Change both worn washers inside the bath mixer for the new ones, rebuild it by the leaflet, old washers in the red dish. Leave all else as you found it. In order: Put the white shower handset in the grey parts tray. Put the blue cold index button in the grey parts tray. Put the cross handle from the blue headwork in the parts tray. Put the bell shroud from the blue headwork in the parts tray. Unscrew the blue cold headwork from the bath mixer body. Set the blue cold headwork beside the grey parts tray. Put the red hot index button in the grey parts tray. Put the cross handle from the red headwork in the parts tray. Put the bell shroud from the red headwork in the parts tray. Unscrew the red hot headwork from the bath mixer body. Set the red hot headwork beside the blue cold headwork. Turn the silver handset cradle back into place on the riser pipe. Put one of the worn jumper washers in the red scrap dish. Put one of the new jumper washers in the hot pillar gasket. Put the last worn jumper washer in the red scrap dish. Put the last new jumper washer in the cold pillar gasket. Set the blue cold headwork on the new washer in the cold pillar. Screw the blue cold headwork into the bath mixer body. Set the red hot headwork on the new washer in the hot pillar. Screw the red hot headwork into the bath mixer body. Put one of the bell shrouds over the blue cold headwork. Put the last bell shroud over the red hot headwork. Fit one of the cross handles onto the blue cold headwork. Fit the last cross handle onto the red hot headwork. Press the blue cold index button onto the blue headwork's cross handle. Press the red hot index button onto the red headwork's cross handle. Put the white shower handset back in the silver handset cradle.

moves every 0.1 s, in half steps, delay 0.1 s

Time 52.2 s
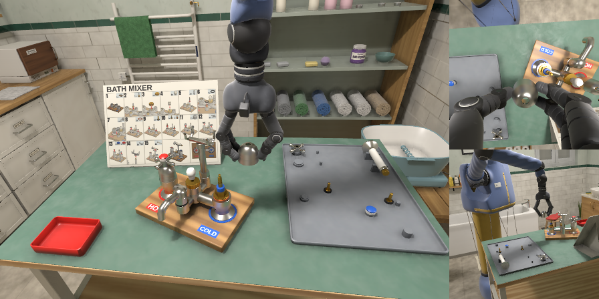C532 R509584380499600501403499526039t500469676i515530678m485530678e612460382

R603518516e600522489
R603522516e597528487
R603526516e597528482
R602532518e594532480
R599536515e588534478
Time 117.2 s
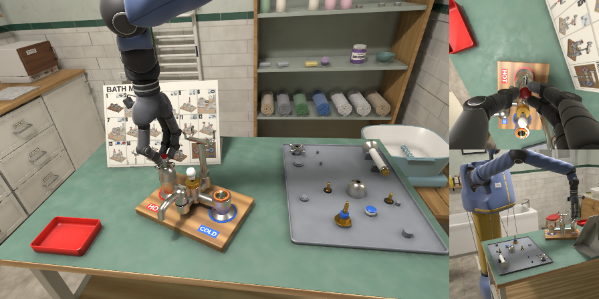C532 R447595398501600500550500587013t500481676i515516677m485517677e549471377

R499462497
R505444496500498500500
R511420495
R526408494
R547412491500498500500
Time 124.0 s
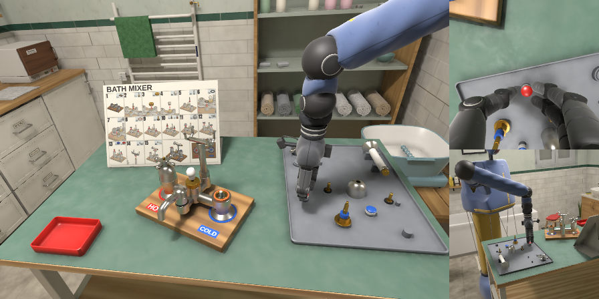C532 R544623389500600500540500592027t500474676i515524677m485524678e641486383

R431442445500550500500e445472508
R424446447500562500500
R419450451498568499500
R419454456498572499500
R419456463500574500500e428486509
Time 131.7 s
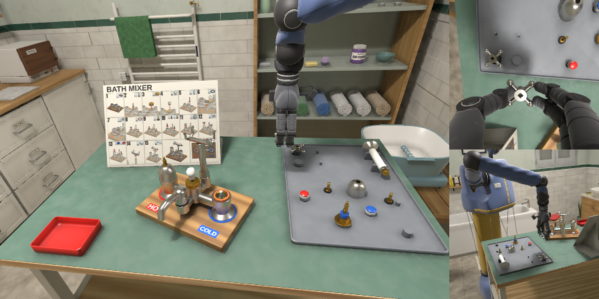C532 R536604429500600500488500401034t500471676i515528678m485528678e627475384

R545576512e526560508
R529560508503502499500
R512540504
R503522499
R499510497
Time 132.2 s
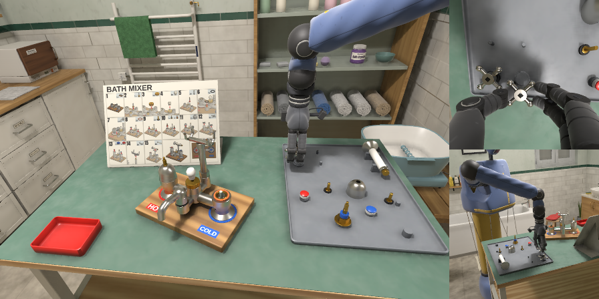C532 R547624433500600500486500401034t500471676i515528678m485528678e633487386

R499504497
hold
R499496497
hold
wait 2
R502496497
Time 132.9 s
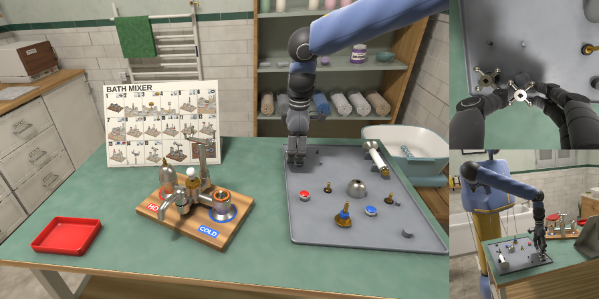C532 R547625433500600500486500401034t500471676i515528678m485528678e633489386

R505496496
R508498496
R511498495e513514499
R511498495e514524500
R509498497e514524500
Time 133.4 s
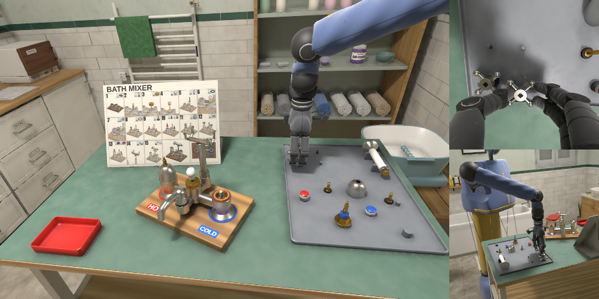C532 R549625432500600500486500401034t500471676i515528678m485528678e635489385

R508498496e512522501
R508500496e510514500
R508502496
R507502497
R502504497
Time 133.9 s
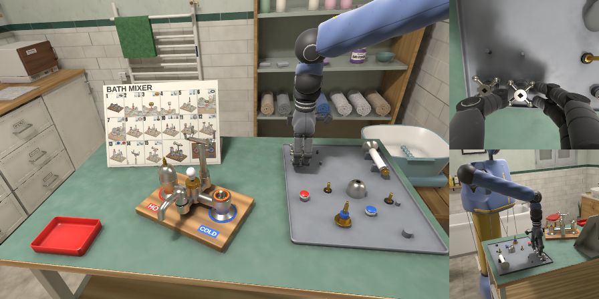C532 R552627432500600500486500401034t500471676i515528678m485528678e639493385

R501504496
R499502497
R499500497
R498500499
R498500499
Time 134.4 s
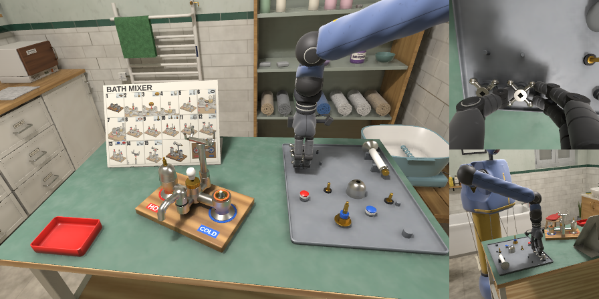C532 R552628432500600500486500401034t500471676i515528678m485528677e639494385

R499496497
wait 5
Rt500508498i500493498m500495499
Rt500503499i500497499m500498499
Rt500499500i500501500m500501500
Rt500498500i500502500m500502500
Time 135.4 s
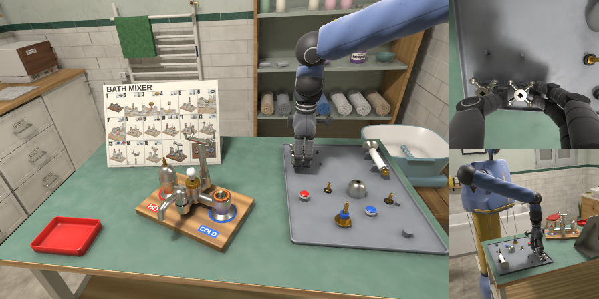C532 R552628432500600500486500401035t500471676i515529678m485528677e639494385

Rt500497500i500503500m500503500
Rt500496500i500504500m500504500
Rt500495500i500504500m500504500
Rm500504500
hold
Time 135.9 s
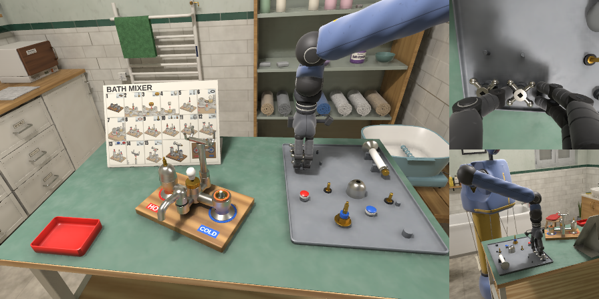C532 R552628432500600500486500401046t500465677i515534678m485533678e639494385

hold
hold
R497476498
R494448498
R484424499
R470410498500502500500
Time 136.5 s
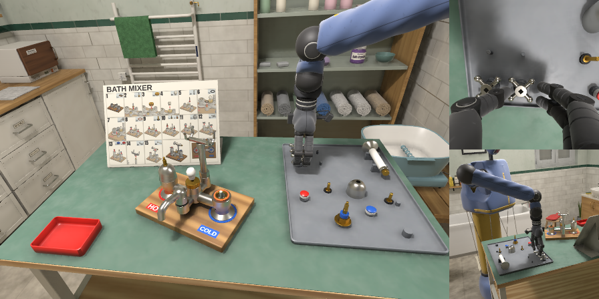C532 R552623432500600500486500401049t500464677i515535678m485535678e640492385

R451406500498506499500e464458502
R438412501498508499500e448458505
R428420499498508499500e439462507
R422426497500510500500
R417430493500510500500
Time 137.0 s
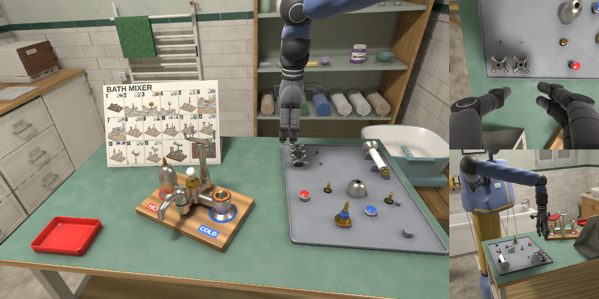C532 R538600433500600500481500402049t500464677i515535678m485535678e631480385

R415436490500510500500e420452500
R410440486500510500500e413444496
R409442483500510500500e416464498
R408450478500512500500e422480500
R408456475500512500500e414464491
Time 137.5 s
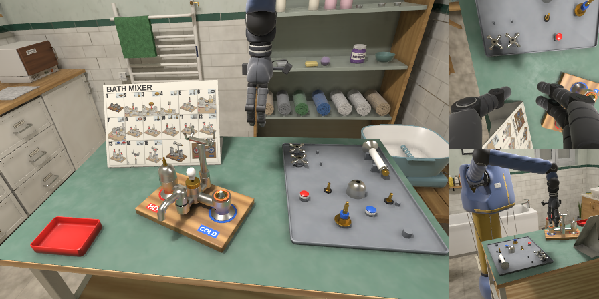C532 R515584430500600500471500404049t500464677i515535678m485535678e611468384

R406458474500510500500e411462487
R404460467502510501500e415478489
R404468463502510501500e420494493
R404472460500510500500e418498492
R404480455500510500500e413482481
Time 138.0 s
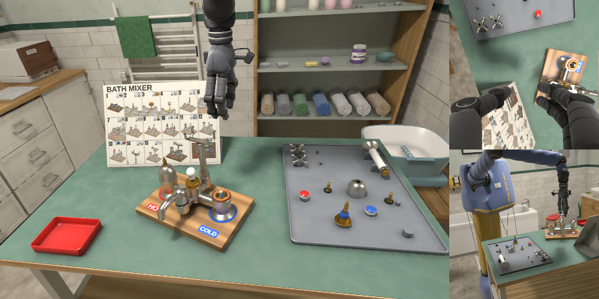C532 R492575424500600500462500407049t500464677i515535678m485535678e588460381

R405488451500510500500e414480477
R407494448502510501500e419496483
R410504444502508501500e425514489
R418520443499506502500e430526493
R423534442499506502500
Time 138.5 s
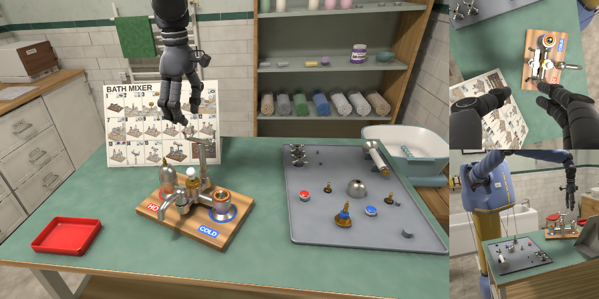C532 R463572410501600500453501412049t500464677i515535678m485535678e565457376

R438550449
R454562461
R474556475
R487540486
R497524493
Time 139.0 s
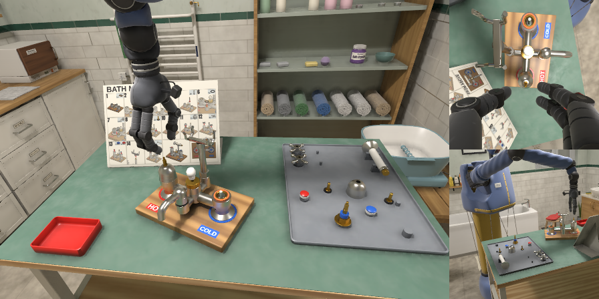C532 R449586399500600500451500413049t500464677i515535678m485535678e552467376

R501516496
R499506497
hold
hold
hold
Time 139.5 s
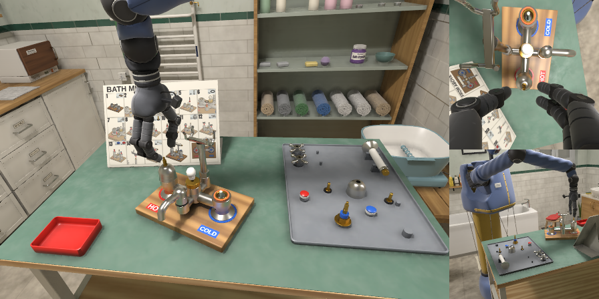C532 R448590398500600500451500413049t500464677i515535678m485535678e552469377

R498516499t500496500i500504500m500504500
R497536501e486522503
R497546501
R498546499
R499546497
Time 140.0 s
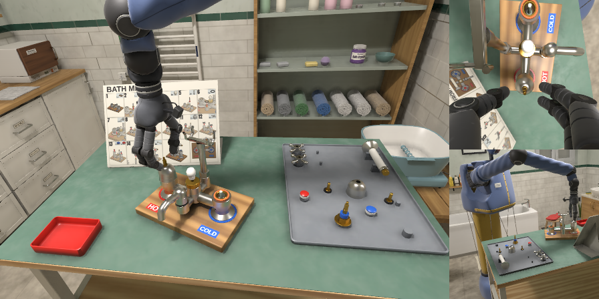C532 R448598399500600499451499413056t500460677i515538678m485538678e550473378

R499544497
R499536497
R499526497
R499516497
R499510497
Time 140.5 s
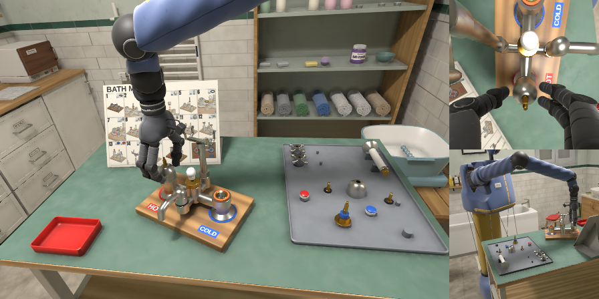C532 R448608399500600499451499413056t500460677i515538678m485539678e549480380

hold
hold
hold
Rt500508500i500492500m500492500
R499498497t500512500i500489500m500489500
Rt500511500i500489500m500489500
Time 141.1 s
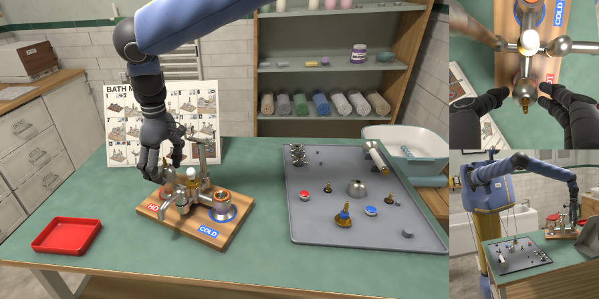C532 R448609399500600500451500413053t500462677i515537678m485537678e549481380

Rt500501499i500499500m500500501
Rt500506498i500497499m500497499
Rt500511496i500493497m500493497
R499492497t500513496i500491497m500491497
R499482497t500514496i500489497m500490497
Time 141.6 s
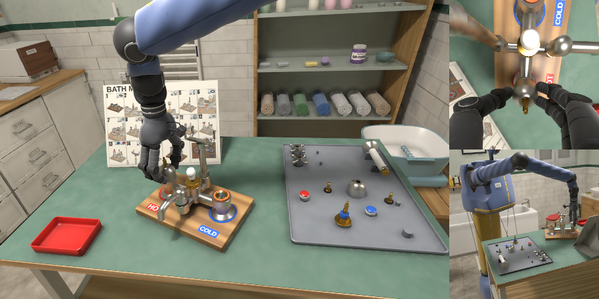C532 R448610399500600500451499413042t500468676i515532678m485532678e549481380

R499464497i500489498
R501446496501502498500
R501432496m500490498e501462488
R498428496e500456486
R499424497
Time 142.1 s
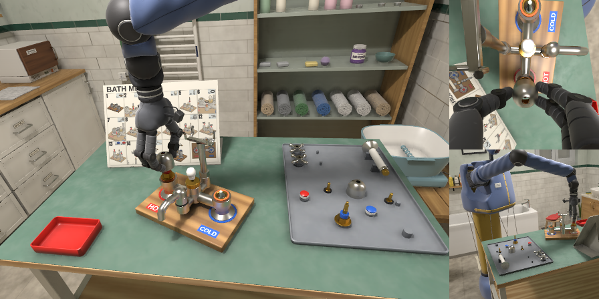C532 R448597399500600500450500413041t500468676i515531678m485532678e551474378

R503418499
R517412500
R535406502500504500500
R558412504500508500500e557452498
R580430507498510499500e573454500
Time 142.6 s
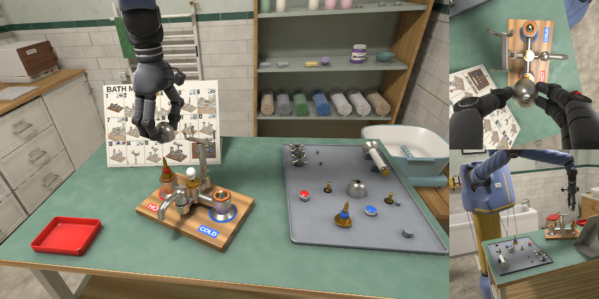C532 R454574399500600501448500414041t500468676i515531678m485532678e557461376

R595454510498510499500e579448494
R603474513498510499500e586460499
R606490513498512499500e594484509
R607502514498512499500e597502514
R607512514498514499500e596510513
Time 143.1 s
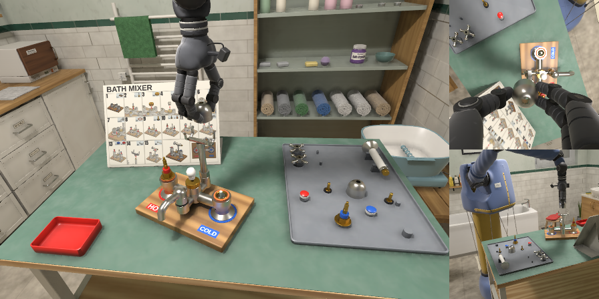C532 R481566403499600500440500420041t500468676i515531678m485532678e582449376

R607520511499514497500e591516512
R602524510501512498500e588520510
R601528509500512500500e589524508
R602532510498514499500e589526506
R601538512498514499500e585530503
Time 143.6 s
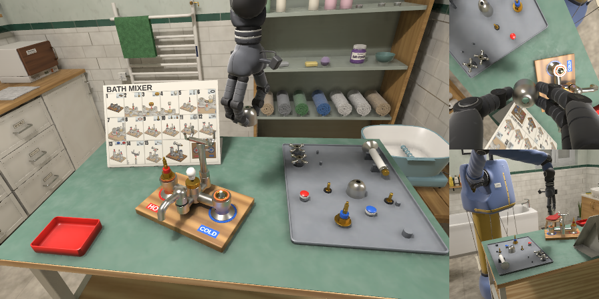C532 R510573407499600500430500428041t500468676i515531678m485532678e609453378

R599540512501514498500e585538503
R597544511501514498500e587552504
R595546510498512499500e584552502
R595550510498512499500e578544496
R592552511501512498500e573540493
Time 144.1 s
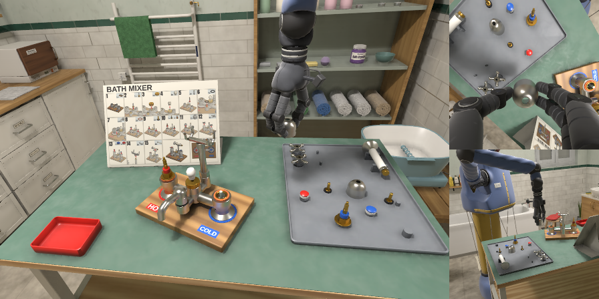C532 R537586411500600500422499438041t500468676i515531678m485532678e634463378

R591556509501512498500e572544491
R588558510501512498500e570546490
R586562509500512500500e564546488
R582566508500510500500e560546488
R579570509501508498500e557560491
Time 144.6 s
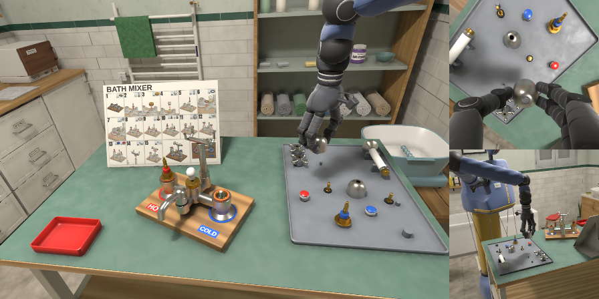C532 R562603415500600500415500447041t500468676i515531678m485532678e653474375

R570574507501506498500
R559576507
R541566504
R523550502e523552499
R511532498e517546500
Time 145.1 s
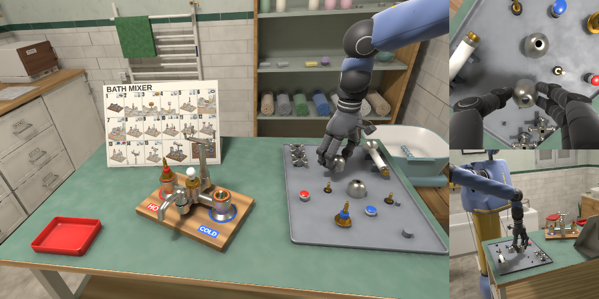C532 R578623417500600500413500450041t500468676i515531678m485532678e665488373

R504518498e509532501
R498506499e504514501
Re499504502
R498496496
hold
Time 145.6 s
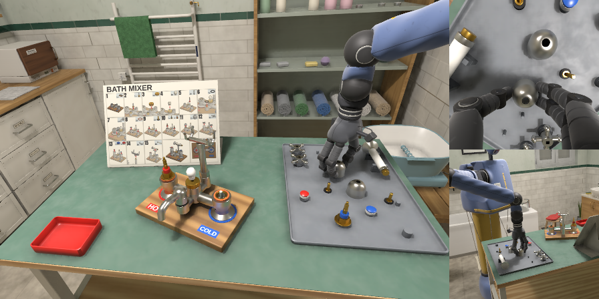C532 R579627417500600500414500450041t500468676i515531678m485532678e667494373

hold
R499498497
R498502499
R498504499
R499504497
R499502497
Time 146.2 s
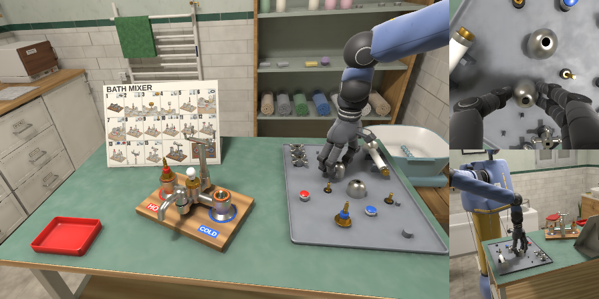C532 R579628417500600500414500450041t500468676i515531678m485532678e666495374

R499502497
R499502497
R499496497
hold
hold
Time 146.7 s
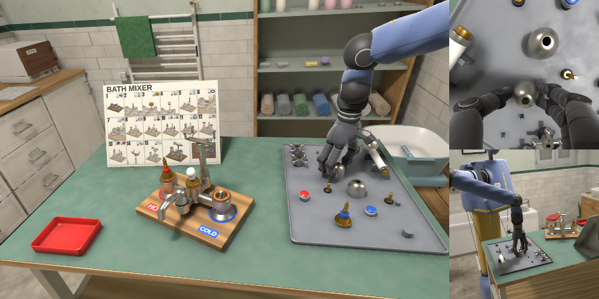C532 R579629417500600500414500450041t500468676i515531678m485531678e667495374

hold
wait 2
Rt500512497
Rt500506499i500495499m500495499
Rt500499500i500501500m500501500
Rt500499500i500502500m500502500
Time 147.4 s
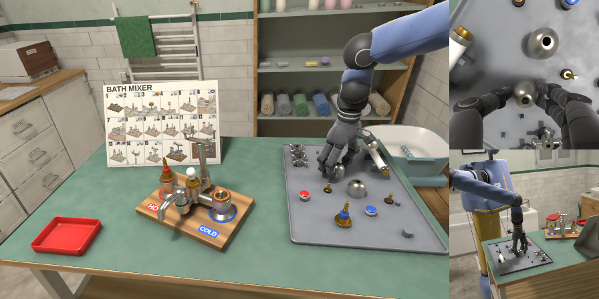C532 R579629417500600500414500450042t500467676i515531678m485532678e667495374

Rt500498500i500503500m500503500
Rt500497500i500504500m500504500
Rt500495500i500505500m500505500
Rt500495500
hold
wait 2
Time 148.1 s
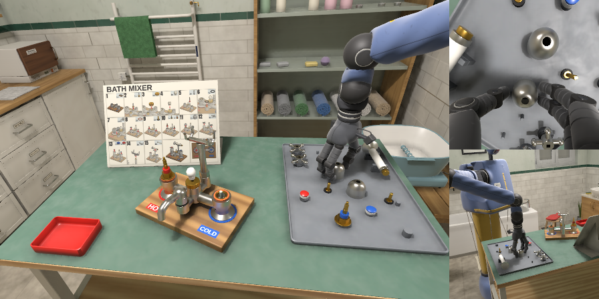C532 R579629417500600500414500450055t500460676i515538678m485538678e667495374

R498480496
R493452495
R476426493502496501500
R452412491500492500500e481460504
R435412489500488500500e460452511
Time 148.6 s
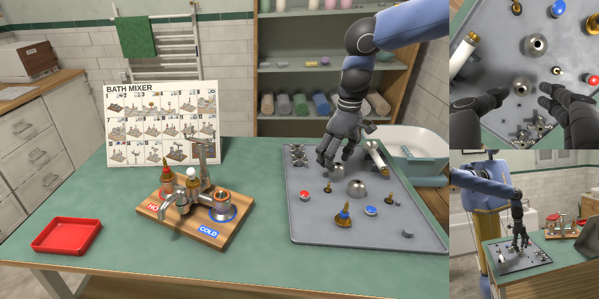C532 R575618416499600501415500448056t500460676i515538678m485538678e667492372

R423416488498484499500
R415422485498480499500
R413426486500478500500
R411432484500476500500e431458518
R409436483500476500500e423454517
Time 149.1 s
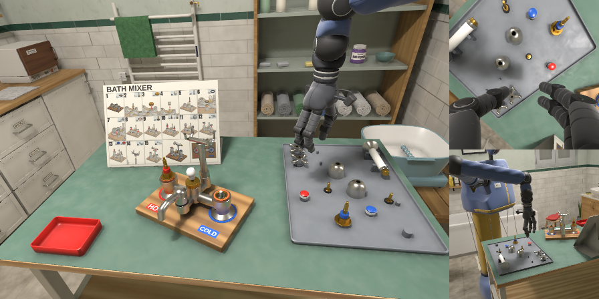C532 R554597413499600501425500434056t500460676i515538678m485538678e654479376

R405438483500474500500e421462516
R404440484500474500500e419468515
R403442486500474500500e415458510
R402446483500472500500e407440501
R399450481500472500500e405442497
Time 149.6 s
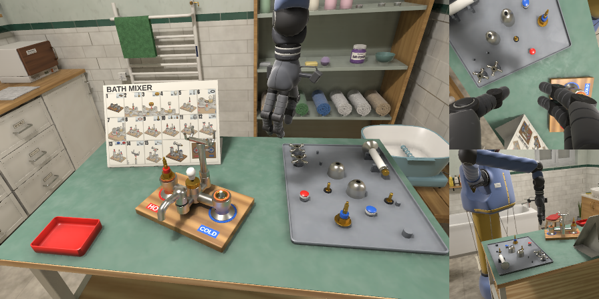C532 R528581410500600500443500417056t500460676i515538678m485538678e632466380

R398452483500472500500e408460499
R398456483500474500500e410474501
R397460484500474500500e409478498
R395464483500474500500e406482495
R393468482502474501500e405486493
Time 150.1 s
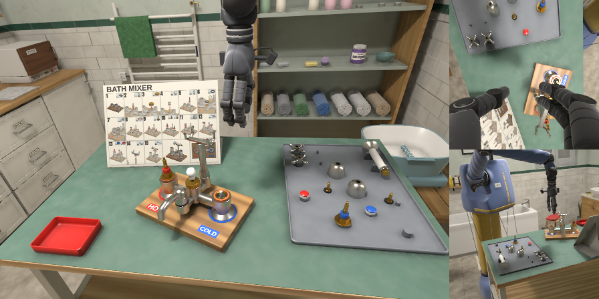C532 R500570406500600500467500406056t500460676i515538678m485538678e605454379

R392474481502474501500e402490490
R392482481502476501500e399494488
R390494482502478501500
R390504482500478500500
R395522483502480501500
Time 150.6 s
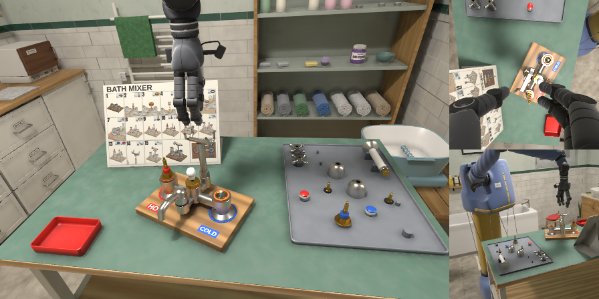C532 R470566401500600500489500401056t500460676i515538678m485538678e577450376

R402542483502482501500
R423562485502488501500e420544496
R445578488e442552503
R469574493e467564516
R487558498
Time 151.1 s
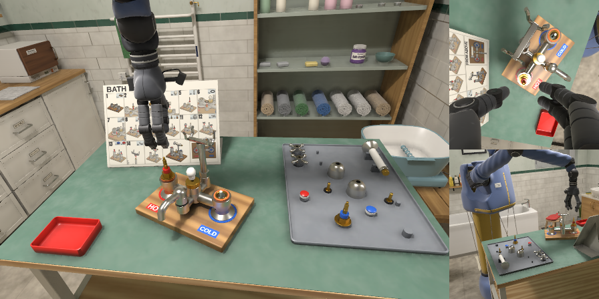C532 R449582398501600500501500400056t500460676i515538678m485538678e553459373

R498536499
R499520497
R499510494
hold
hold
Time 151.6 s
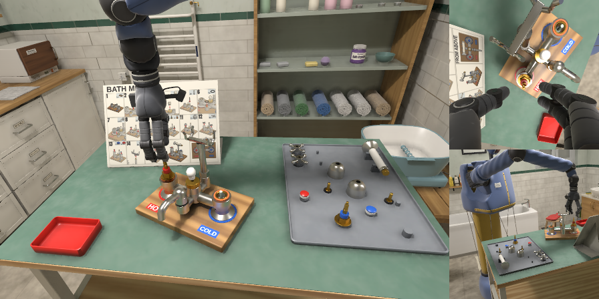C532 R448590398500600500500500400056t500460676i515538678m485538678e551467376

hold
R499516497500498500500
R499536497
R498546499500498500500
R498546499
R499548497
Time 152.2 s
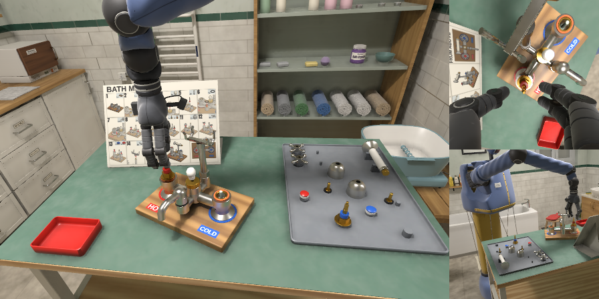C532 R448597398500600500501500400056t500460676i515538678m485538678e550472377

R499544497
R501536496
R499526497
R499516497
R499510497
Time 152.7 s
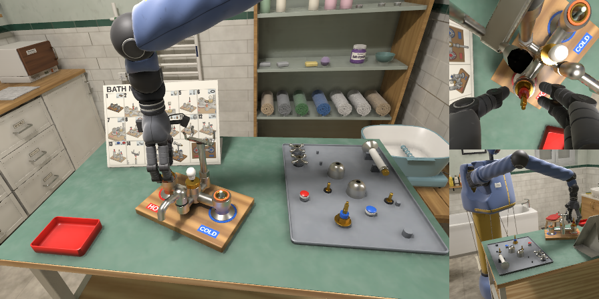C532 R448608398500600500502500400056t500460676i515538678m485538678e549479379

hold
hold
R498498496
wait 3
Rt500508500i500492500m500492500
Rt500512500i500488500m500488500
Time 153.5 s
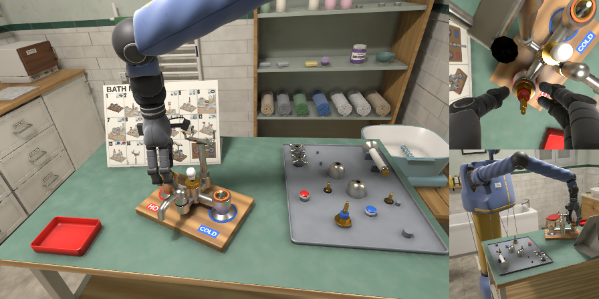C532 R448610398500600500502500400056t500460676i515538678m485538678e549480379

Rt500512500i500488500m500488500
Rt500512500i500488500m500488500
Rt500512500i500488500m500488500
Rt500501500i500499500m500499500
Rt500504498i500498499m500498499
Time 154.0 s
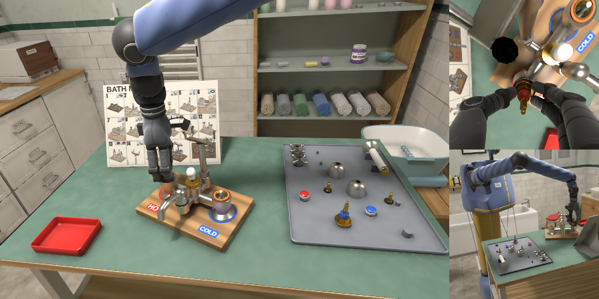C532 R448610398500600500502500400023t500476677i515521678m485522678e549480379

Rt500512494i500492496m500493496
Rt500521491i500486494m500486494
Ri500486495m500486495
R499496497500494500500t500521492i500485495m500485495
R499496497500486500500
R499496497500476500500t500520492i500484494e490490493
